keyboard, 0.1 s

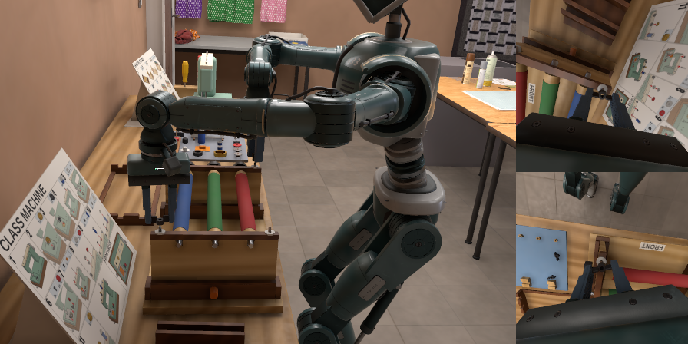R 16 454 1271, 1 100 0, 43 0 -90, 33. L -164 454 896, 1 100 0, -97 0 -22, 33. Base. Camera 651, 2 37 93, 100 -5 0

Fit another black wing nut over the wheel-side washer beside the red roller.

R> f1 x33 L> f1 x33
